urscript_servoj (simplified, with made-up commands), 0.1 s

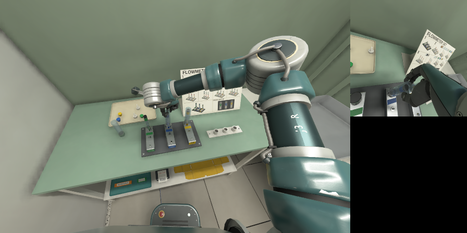R joints 106 11 -115 101 -113 82 -62, 539 48 1020, -1 0 -100, 91 -41 -1, 25, tips 15 25 124, 25 65 126, 6 65 125, -10 40 65, -21 39 59. Torso joints 758. Base. Camera 132 -1 1475, 64 1 -77, 2 -100 0
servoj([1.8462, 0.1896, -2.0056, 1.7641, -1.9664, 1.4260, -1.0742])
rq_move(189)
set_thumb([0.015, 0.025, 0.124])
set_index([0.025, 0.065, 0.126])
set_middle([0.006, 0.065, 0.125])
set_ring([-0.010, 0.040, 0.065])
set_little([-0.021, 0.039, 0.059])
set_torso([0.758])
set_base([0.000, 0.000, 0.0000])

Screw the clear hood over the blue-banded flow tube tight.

servoj([1.8098, 0.0966, -1.9755, 1.6200, -1.8269, 1.6101, -0.8357])
rq_move(230)
set_thumb([0.016, 0.042, 0.121])
set_index([0.022, 0.053, 0.123])
set_middle([0.005, 0.057, 0.123])
set_ring([-0.010, 0.040, 0.062])
set_little([-0.020, 0.040, 0.056])
set_base([0.000, 0.000, 0.0001])
